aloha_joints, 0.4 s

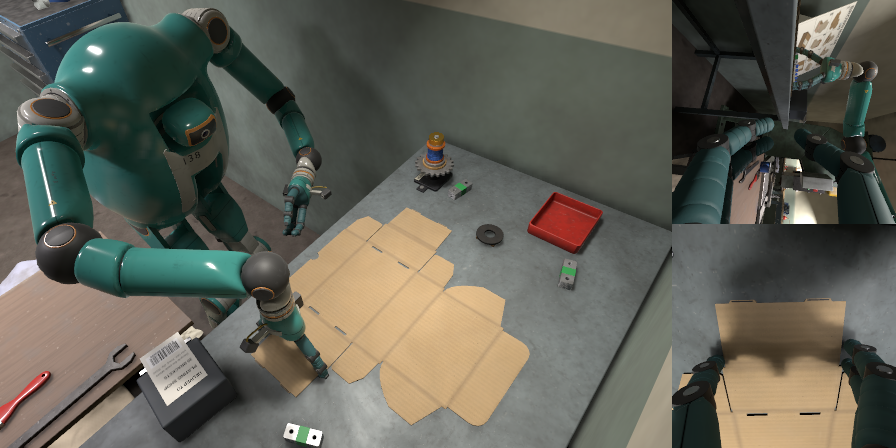R joints 78 57 -68 67 -93 82 40, 574 -316 864, 0 1 -100, -97 23 0, 126, tips 0 -75 145, 12 73 146, -12 73 147. L joints 20 32 -39 104 -69 27 -82, 388 -35 847, 30 -95 -7, 3 -6 100, 22, tips 0 20 145, 12 -19 147, -12 -19 147. Torso joints 472. Base. Camera 896 -593 1614, -38 57 -72, 88 46 -10
[0.351, 0.562, -0.675, 1.820, -1.197, 0.469, -1.428, 0.17, 0.000, 0.020, 0.145, 0.012, -0.019, 0.147, -0.012, -0.019, 0.147, 1.365, 0.986, -1.189, 1.174, -1.621, 1.425, 0.701, 1.00, 0.000, -0.075, 0.145, 0.012, 0.073, 0.146, -0.012, 0.073, 0.147, 0.472, 0.000, 0.000, 0.000]

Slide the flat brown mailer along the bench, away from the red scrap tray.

[0.356, 0.565, -0.677, 1.824, -1.201, 0.465, -1.422, 0.18, 0.000, 0.020, 0.145, 0.012, -0.019, 0.147, -0.012, -0.019, 0.147, 1.336, 1.044, -1.189, 1.268, -1.623, 1.411, 0.597, 0.89, 0.000, -0.067, 0.148, 0.012, 0.067, 0.148, -0.012, 0.067, 0.149, 0.471, 0.000, 0.000, 0.000]
